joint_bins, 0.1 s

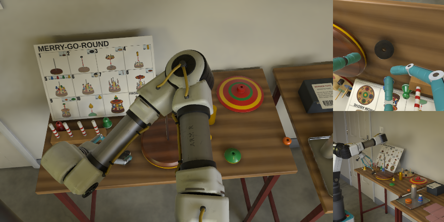R joints 109 14 -111 138 71 -100 66, 468 -21 85, 48 -30 -83, 53 85 0, 42, tips 0 -60 200, 10 5 200, -9 6 200. Torso joints 262. Base. Camera -40 -152 979, 58 -7 -81, -18 -98 -4

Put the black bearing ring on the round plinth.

130 123 122 127 127 130 134 62 128 128 128 128 128 128 128 128 128 128 128 128 128
